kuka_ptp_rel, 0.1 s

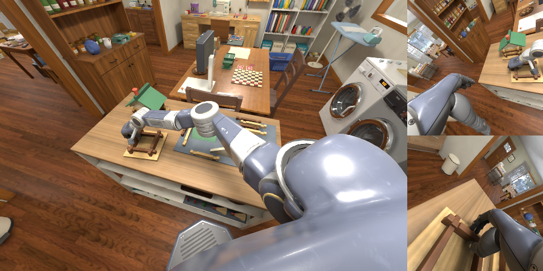R joints -7 75 -98 29 94 -31 -23, 684 81 53, 19 -6 -98, 59 81 6, 23, tips 14 28 125, 24 66 126, 7 65 126, -10 42 59, -22 41 53. L joints 61 93 -42 98 78 -107 30, 465 306 427, 0 0 -100, -100 0 0, 96, tips 15 12 123, 21 -106 124, 4 -106 125, -13 -107 122, -28 -104 102. Torso joints 638. Base. Head -28 51. Camera 101 -34 653, 55 -30 -78, -47 -88 0

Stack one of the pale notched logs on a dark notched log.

R: GRIP(23.5)
R: SET_ring({ring_x 0.0, ring_y 1.2, ring_z 0.1})
R: SET_little({little_x -1.1, little_y 1.2, little_z -0.2})
